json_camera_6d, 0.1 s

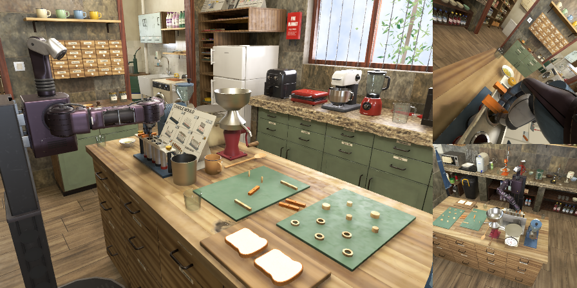R -358 -54 1601, 1 94 34, -62 -26 74, 10, tips 13 26 104, 20 49 105, 5 49 106, -8 36 47, -18 35 42. Base. Camera 1537, -1 -94 -33
{"arm": {"position": [-0.358, -0.054, 1.601], "rotation": [-0.787, 0.219, -0.577, -0.617, -0.261, 0.742], "gripper": 0.010, "thumb": [0.013, 0.026, 0.104], "index": [0.020, 0.049, 0.105], "middle": [0.005, 0.049, 0.106], "ring": [-0.008, 0.036, 0.047], "little": [-0.018, 0.035, 0.042]}, "base": [0.000, 0.000, 0.000]}

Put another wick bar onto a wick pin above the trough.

{"arm": {"position": [-0.358, -0.050, 1.602], "rotation": [-0.787, 0.219, -0.577, -0.617, -0.261, 0.742], "gripper": 0.000, "thumb": [0.014, 0.038, 0.101], "index": [0.019, 0.043, 0.104], "middle": [0.005, 0.043, 0.103], "ring": [-0.008, 0.035, 0.048], "little": [-0.018, 0.035, 0.042]}, "base": [0.000, 0.000, 0.000]}
